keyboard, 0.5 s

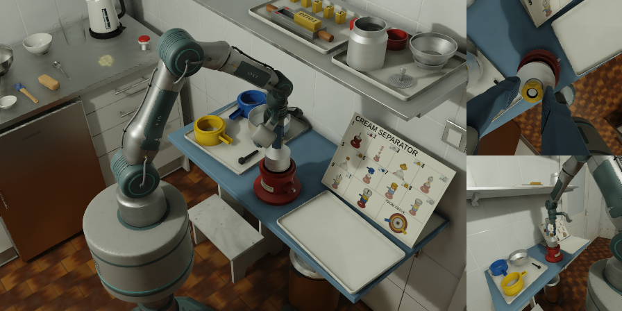R 101 1208 1400, 0 100 0, -21 0 -98, 43. Base. Camera 1449, -3 67 74, 100 4 0

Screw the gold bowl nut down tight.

> d7 w3 q19 x19
